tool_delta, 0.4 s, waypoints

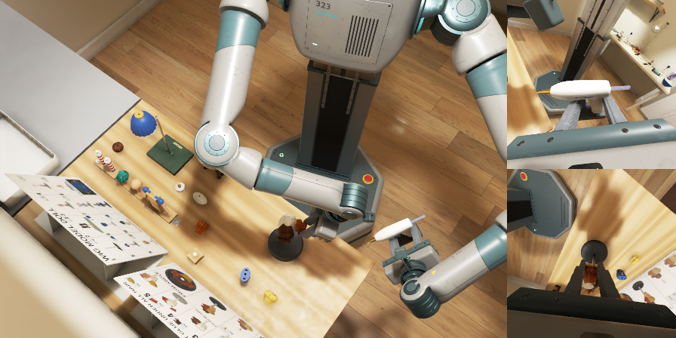R 109 1271 489, -33 94 11, -30 0 -96, 29. L 361 1229 471, 9 52 85, 78 -56 26, 47. Base. Camera 1423, -3 88 47, 100 3 0

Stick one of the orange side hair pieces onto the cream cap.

R493500506501500500492 L500500500500499500499 B500499500
